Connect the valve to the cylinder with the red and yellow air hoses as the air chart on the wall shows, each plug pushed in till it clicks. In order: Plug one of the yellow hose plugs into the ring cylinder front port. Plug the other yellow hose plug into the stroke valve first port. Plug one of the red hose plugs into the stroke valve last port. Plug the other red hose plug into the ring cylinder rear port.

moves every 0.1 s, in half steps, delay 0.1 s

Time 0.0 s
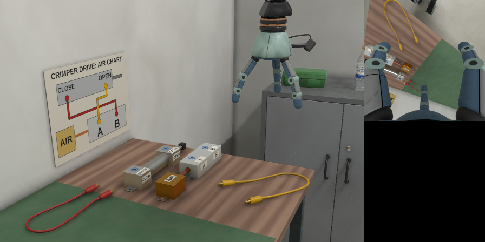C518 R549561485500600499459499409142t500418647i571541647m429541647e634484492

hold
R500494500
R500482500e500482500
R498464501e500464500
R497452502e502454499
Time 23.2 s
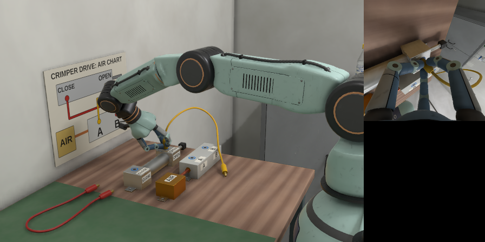C518 R479622569555575536567434534010t500490641i514505644m487506644e510547498

R501492502t500509495i478492487m522490486
Rt500510494i479493487m522492486
hold
R500494500
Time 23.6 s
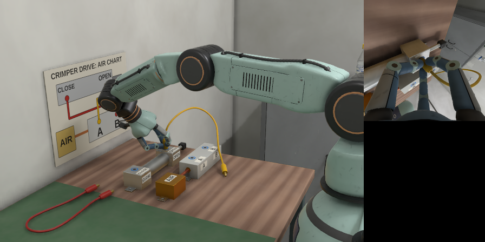C518 R479621570555575536567435534010t500489642i514503644m486505644e510546498

hold
R500496500
R500500500t500509495i484495491m517494490
Rt500503498i494498497m506498497
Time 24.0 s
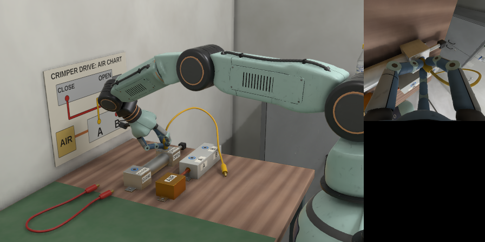C518 R479621570555575536567435534010t500489642i514503644m486505644e510546498

Rt500499500i501500500m499500500
Rt500498500i502501500m498501500
Ri501501500
Rt500499500
R499500498
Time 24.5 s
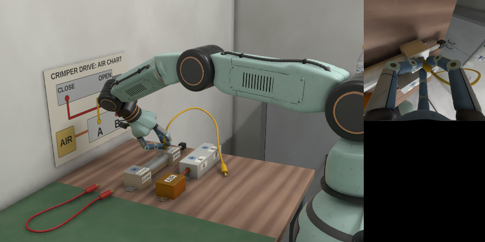C518 R479621570555575536567434534015t500487642i516504644m484506644e510546498

R494498495499498506500
R484494489497498512500t500501500
R478490484495496516500
R474492480494494522500t500496502i502503501m499502501
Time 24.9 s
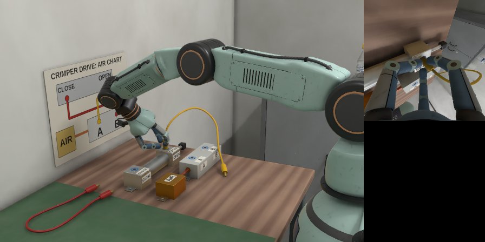C518 R476620568549580535571440537015t500487642i516504644m484506644e511540497

R475492474492492526500t500493504i502505502m498504502
R476488468490492530500t500493504i503505502
R483486465489490531500t500495502i502504501m498503501
R492486463486488531500t500497501
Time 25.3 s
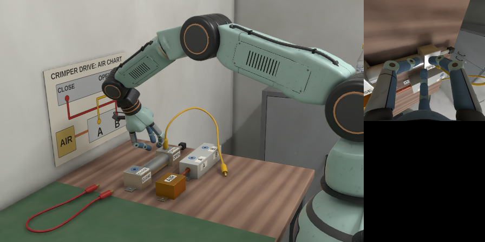C518 R470618561528590533579459545024t500480646i518509646m482510646e514522494

R503484462485486529500
R514482459486484528500
R528480458485484527500
R543480457481482525500
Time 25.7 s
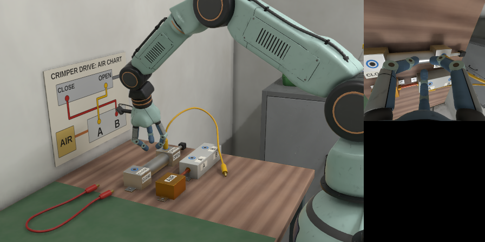C518 R472615552505597525580481557027t500479646i519511646m481510646e524504491

R558482460482480522500
R572486462480478520500
R583488466480478520500
R592490472481478517500
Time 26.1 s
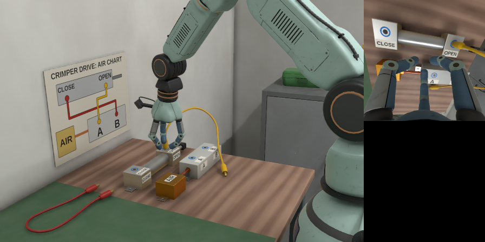C518 R486611543486598511571502570027t500479646i519511646m481510646e537490490

R597496481484476515500m500501500
R598504490484476515500
R596512504484476515500
R592518515485476517500
